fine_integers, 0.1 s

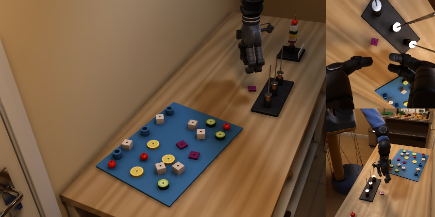R 173 -1106 122, 1 2 -100, -7 100 2, 38, tips 0 -31 159, 15 29 160, -15 30 160. Base. Camera 545 177 897, -3 -81 -58, -99 9 -8
17346,-110566,12204,-1169,31300,261,3772,0,-3087,15864,1517,2907,16034,-1517,2963,16040,0,0,0

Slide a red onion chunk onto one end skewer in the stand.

16193,-111755,10259,1169,31358,206,3799,0,-3078,15867,1517,2889,16028,-1517,2912,16033,-3,-9,1
